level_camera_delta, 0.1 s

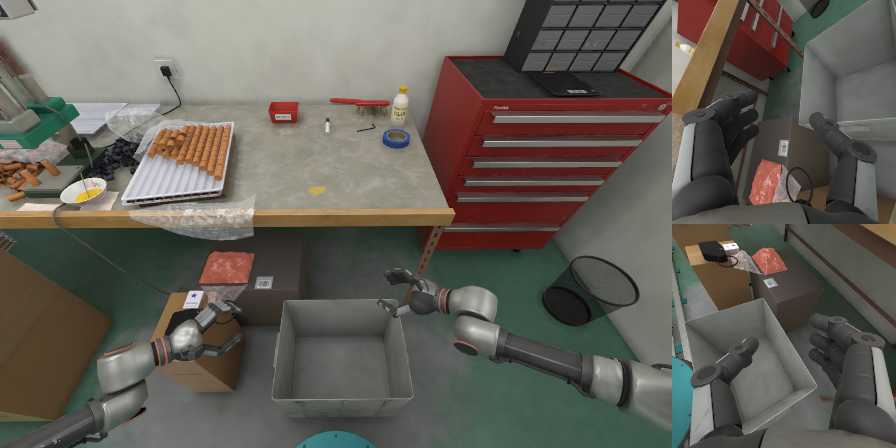R 147 695 371, -73 52 45, 43 -16 89, 59, tips 0 -39 145, 23 38 147, 0 38 147, -23 38 147. L -268 702 279, 74 40 54, 8 75 -66, 60, tips 0 39 145, 23 -38 146, 0 -38 146, -23 -38 146. Base. Head 0 48. Camera 1359, 0 74 67, 100 0 0

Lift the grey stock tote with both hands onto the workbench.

R523544485489521505501t500500500i500500500m500500500r500500500 L523534503475466486501t500500500i500500500m500500500r500500500 B500500500 E501500
